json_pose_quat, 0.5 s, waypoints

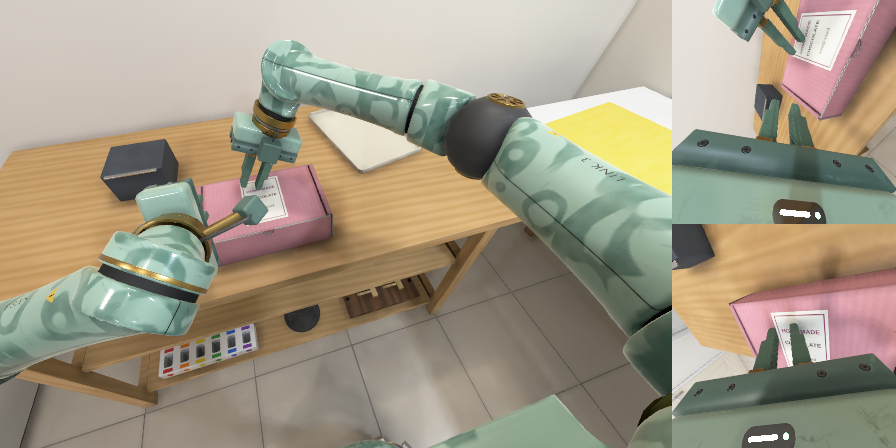R 631 12 94, 0 46 -89, 0 -89 -46, 18. L 514 89 162, 87 2 -50, -50 0 -87, 15. Base. Camera 194 -22 465, 60 -19 -78, -30 -96 0
{"right": {"position": [0.631, 0.012, 0.094], "rotation": [0.238, -0.971, -0.002, 0.000], "gripper": 0.018}, "left": {"position": [0.514, 0.089, 0.162], "rotation": [0.362, -0.615, 0.608, -0.347], "gripper": 0.015}, "base": [0.000, 0.000, 0.000]}

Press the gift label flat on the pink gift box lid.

{"right": {"position": [0.596, 0.011, 0.095], "rotation": [0.239, -0.971, -0.002, 0.000]}, "left": {"position": [0.534, 0.170, 0.191], "rotation": [0.365, -0.616, 0.607, -0.346]}}
